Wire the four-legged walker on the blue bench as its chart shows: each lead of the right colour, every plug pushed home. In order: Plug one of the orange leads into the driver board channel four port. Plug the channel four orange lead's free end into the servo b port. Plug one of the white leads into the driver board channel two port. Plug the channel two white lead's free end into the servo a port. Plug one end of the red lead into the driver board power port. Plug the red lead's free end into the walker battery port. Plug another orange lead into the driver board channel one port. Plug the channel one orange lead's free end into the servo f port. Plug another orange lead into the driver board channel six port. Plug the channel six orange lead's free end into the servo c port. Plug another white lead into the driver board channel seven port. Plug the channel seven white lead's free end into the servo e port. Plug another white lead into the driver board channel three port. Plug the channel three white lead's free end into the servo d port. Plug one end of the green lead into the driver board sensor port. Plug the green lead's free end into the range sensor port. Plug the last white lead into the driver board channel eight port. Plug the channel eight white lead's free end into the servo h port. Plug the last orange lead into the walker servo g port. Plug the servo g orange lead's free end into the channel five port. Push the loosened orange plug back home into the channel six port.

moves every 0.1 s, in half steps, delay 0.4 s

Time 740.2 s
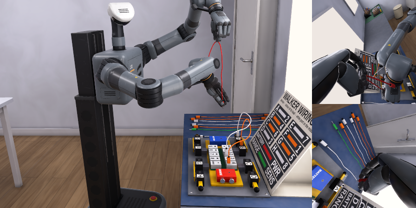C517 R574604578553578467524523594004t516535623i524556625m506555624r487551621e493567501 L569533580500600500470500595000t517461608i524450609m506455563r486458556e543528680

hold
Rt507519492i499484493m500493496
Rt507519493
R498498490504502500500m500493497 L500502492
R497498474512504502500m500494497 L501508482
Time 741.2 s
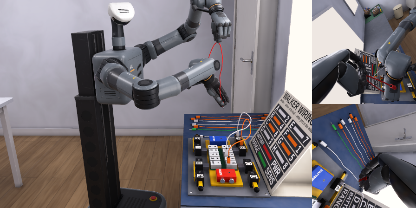C517 R573604574551581471526518595001t515537623i524556625m506555624r487549621e490567499 L570534578500600500470500595000t517461608i524450609m506455563r486458556e544528678

R492500438532510505500t505530486 L523550471e507516482
R492502436532510505500i498478490m500491496r500499500 L523548471e507518482
R494502438532510505500 L521548469e507518480
R494524446528510503500 L519564475
R494556456522508503500 L515590481
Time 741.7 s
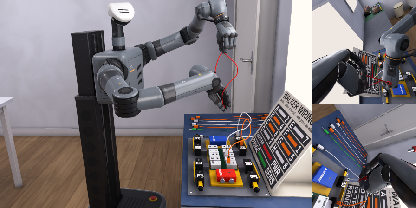C517 R571603559546588491535491593001t515538623i524557626m506555624r487549621e473571492 L575546569499600500470500595000t517461608i524450609m506455563r486458556e546532673

R497582472514504503500 L512604492
R500592490t507525489i498480492 L508602500
R498586500500502500500t506520492i499483493m500492496 L504590504e505538516
R498574502 L500576502e502526512
R498560500t506521492 L498558500
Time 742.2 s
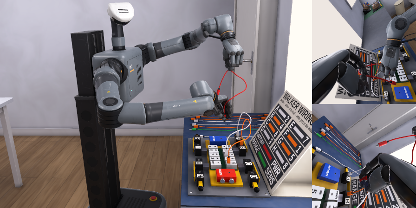C517 R569611545542590511543469585000t513540622i524557625m506556625r487548621e459579490 L580565562499600500470500595000t517461608i524450609m506455563r486458556e549539668

R498546500 L500544500
R500528500 L500528500
R500510502 L500510502
hold
hold
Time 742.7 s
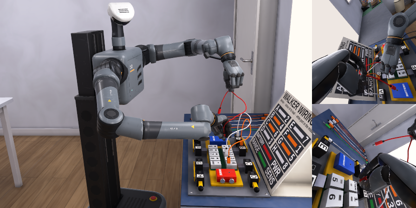C517 R568632545542590512544469584001t513539623i524556626m506555625r487548621e457590494 L581587563500600500470500595000t517461608i524450609m506455563r486458556e550549672

L500500500
hold
R500500500
R500502498506498502500
R500506496510498504500
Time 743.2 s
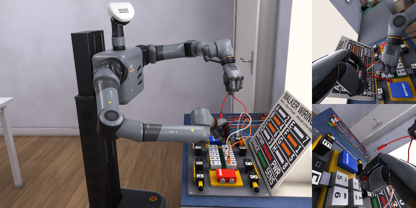C517 R568635545542590511544469584001t513539623i524556626m506555625r487548621e457592495 L581589563500600500470500595000t517461608i524450609m506455563r486458556e550551672

R500510498508500502500
R500510500504500500500
R500508500
R498506500
R498506500
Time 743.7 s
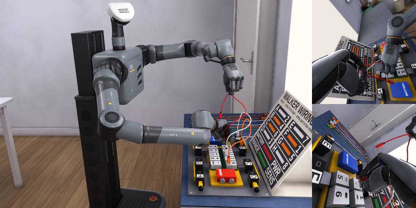C517 R568635545541590516544466583001t513539623i524556626m506555625r487548621e457594495 L581589563500600500470500595000t517461608i524450609m506455563r486458556e550551672

R500506500
hold
hold
R500504500
R500506500
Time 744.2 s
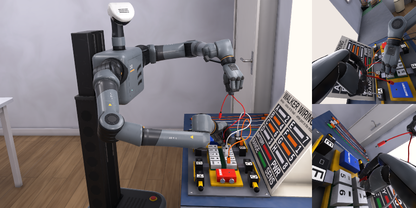C517 R568637545541590517544465583001t513539623i524556626m506555625r487548621e456596496 L581589563500600500470500595000t517461608i524450609m506455563r486458556e550551672

Rt506523491i499482493
R498506500500500502500t507526489i498480492m500491496
Rt507528487i498478491m500490496
Rt508530486i498477490m500489495r500499500
hold
R500504498
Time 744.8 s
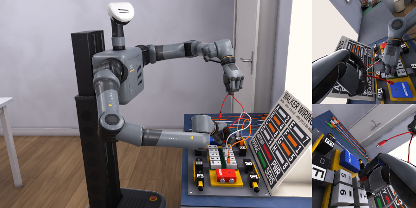C517 R568638545541590517543464583000t513539623i524557626m506555625r487548621e456596497 L581589563500600500470500595000t517461608i524450609m506455563r486458556e550551672

R500510498
R500514496500500502500
R500516496
R500518496500500504500
R500520496
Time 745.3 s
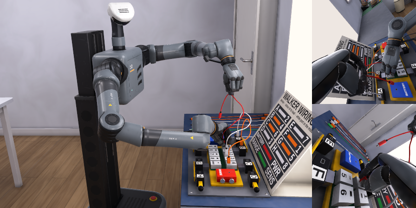C517 R568638545541590517544465583000t513540623i524557626m506555625r487547621e456596497 L581589563500600500470500595000t517461608i524450609m506455563r486458556e550551672

R500522496
R500522496
hold
R502524496
hold
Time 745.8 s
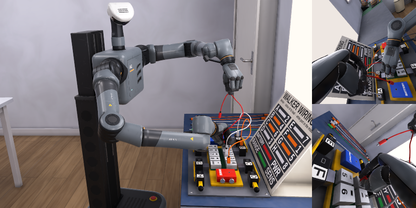C517 R568639545540590518544464582000t512541622i524557626m506555625r487547621e457597497 L580589563500600500470500595000t517461608i524450609m506455563r486458556e550551672

R500524496
hold
hold
hold
hold
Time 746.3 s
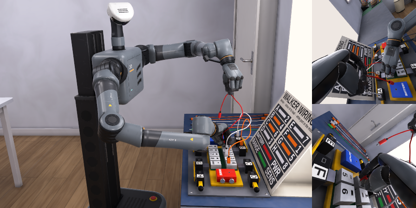C517 R568639545540590518544464582000t512542622i524558626m506555625r487547621e457597497 L580589563500600500470500595000t517461608i524450609m506455563r486458556e550551672

R502526494500500504500
R502526492506500508500
R504528492510500512500
R506528490513500514500
R504528492510500512500
R502528494504500508500
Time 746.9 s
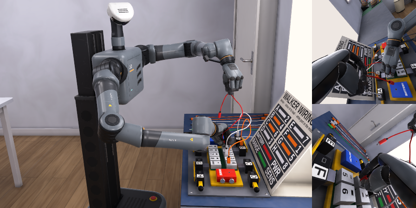C517 R568639545540590519544463582000t512542622i524558626m506555625r487547621e457597497 L580589563500600500470500595000t517461608i524450609m506455563r486458556e550551672

hold
hold
R502528496
hold
hold
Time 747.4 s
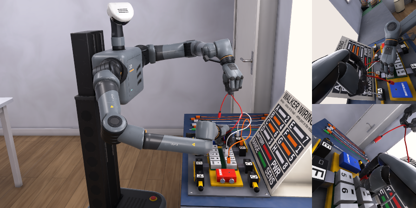C517 R569639544534590528546458578000t512543622i524559627m506556625r487547621e459599499 L580589563500600500470500595000t517461608i524450609m506455563r486458556e550551672

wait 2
R500530496494500502500
R500528498488500498500
R498528500482502495500
R498528502480502495500
R498528500484500497500
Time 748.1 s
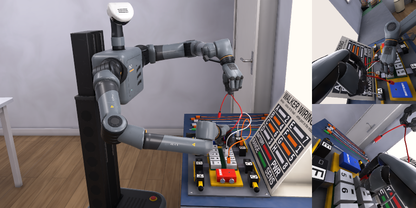C517 R569639544534590528546458579000t513543622i525559627m506556625r487547621e459599499 L580589563500600500470500595000t517461608i524450609m506455563r486458556e550551672

R500528498
R500528496496500502500
hold
R500530496
hold
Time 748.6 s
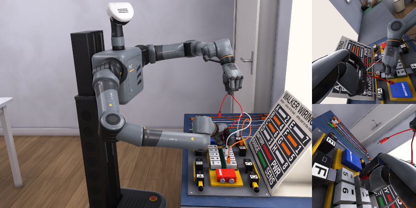C517 R568640545540590517544465583000t512543622i525559627m506556625r487547621e457596497 L580589563500600500470500595000t517461608i524450609m506455563r486458556e550551672

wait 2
R502530496496504504500
R502530498496512506500
R502532498496514508500
R502532498496508508500
R502532496496498508500
R502532494498490506500
